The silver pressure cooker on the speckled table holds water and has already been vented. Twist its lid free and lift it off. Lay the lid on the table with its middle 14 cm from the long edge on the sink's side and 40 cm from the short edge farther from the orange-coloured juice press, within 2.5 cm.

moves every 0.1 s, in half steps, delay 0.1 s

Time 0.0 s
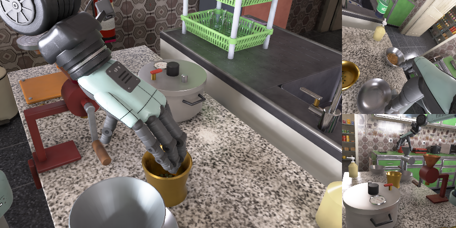C535 R493578335500600500595500469096t515488623i521606624m504606625r487607622l472604602e377503366

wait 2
Ri501500500r500489501l500498501
Ri502500500m501500500r500458494l502476507
Ri502500500m502500500r502437467l506446496
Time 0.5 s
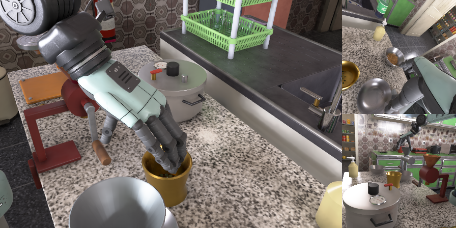C535 R493578335500600500595500469096t515488623i522605624m504606625r487599622l472602603e377503366

Rm502500500r503450448l507440468
Rl505462455
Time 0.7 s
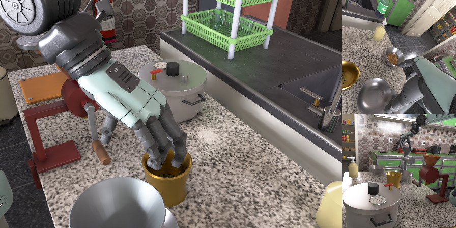C535 R493578335500600500595500469096t515488623i523605624m505606625r489549602l476561605e377503366

Rl501489465
Rl500500486
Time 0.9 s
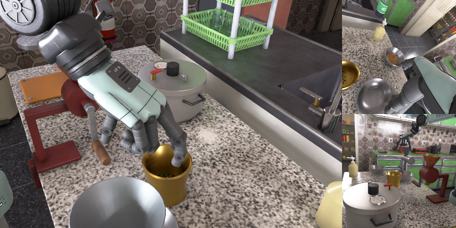C535 R493578335500600500595500469096t515488623i523606624m506606625r490539572l479537570e377503366

Rr500501495l500501494
R501500512
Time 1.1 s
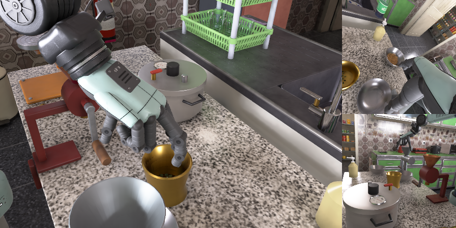C535 R493578335500600500595500469096t515488623i523606624m506606625r490539570l478538563e377503366

R503500532
R506500563
